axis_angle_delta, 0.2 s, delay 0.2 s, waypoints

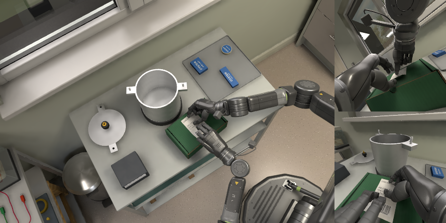R 645 -20 91, 23 58 -78, 96 -26 9, 13, tips 17 29 124, 14 69 126, 6 44 75, -10 40 66, -22 39 59. L 580 3 103, 76 -19 -62, -62 8 -78, 25, tips 15 -25 124, 24 -65 125, 6 -65 125, -10 -41 66, -21 -40 59. Base. Camera 367 349 1294, 30 -26 -92, -81 -58 -10

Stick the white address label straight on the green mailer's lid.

right position: 0.0 0.0 -0.8; rotation: -0.73 0.65 -0.19 0.5; gripper: 1.7; thumb: -0.9 -0.6 0.1; index: 0.0 -0.2 -0.1; middle: 0.1 -0.1 -0.1; ring: 0.0 0.0 -0.1; little: 0.0 0.0 0.0
left position: -0.6 0.2 0.2; rotation: -0.76 -0.65 0.03 0.8; gripper: 2.7; thumb: 0.1 0.2 0.1; index: 0.0 0.0 0.0; middle: 0.0 0.0 0.0; ring: 0.0 0.0 -0.1; little: -0.1 0.0 0.0
base: 0.0 0.0 0.0
